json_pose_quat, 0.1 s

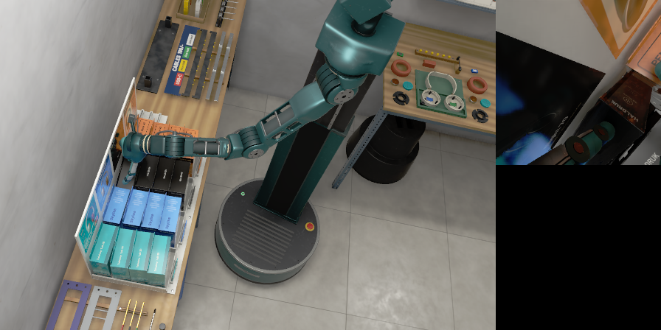R 426 -539 195, 6 -54 -84, -28 80 -53, 129, tips 0 35 135, 82 48 147, -77 44 150. Base. Camera 1097 7 1594, -52 -10 -85, -42 90 15
{"arm": {"position": [0.426, -0.539, 0.195], "rotation": [0.012, 0.144, -0.949, 0.280], "gripper": 0.129, "thumb": [0.000, 0.035, 0.135], "index": [0.082, 0.048, 0.147], "middle": [-0.077, 0.044, 0.150]}, "base": [0.000, 0.000, 0.000]}

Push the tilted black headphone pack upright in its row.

{"arm": {"position": [0.428, -0.539, 0.195], "rotation": [0.010, 0.145, -0.949, 0.280]}}
